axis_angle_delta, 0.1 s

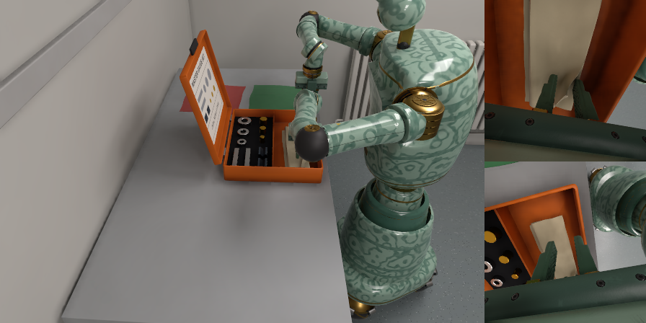R 374 -102 136, 1 0 -100, -100 -2 -1, 28. L 392 78 34, 0 0 -100, -100 -2 0, 25. Base. Camera 473 1160 861, 10 -78 -62, -99 -10 -2

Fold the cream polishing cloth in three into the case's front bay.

left position: 0.0 0.0 0.1; gripper: 1.9
base: 0.0 0.0 0.0
